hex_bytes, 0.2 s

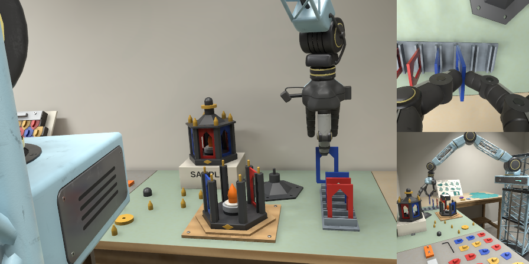R 304 256 955, 4 99 13, 27 -14 95, 0, tips 0 -12 175, 30 101 173, 0 10 178, -30 100 173. Camera 423, -2 20 98, 100 8 0

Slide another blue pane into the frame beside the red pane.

99C7C66817F97FD80DFFF8008008008007EF8078008008008007E6813
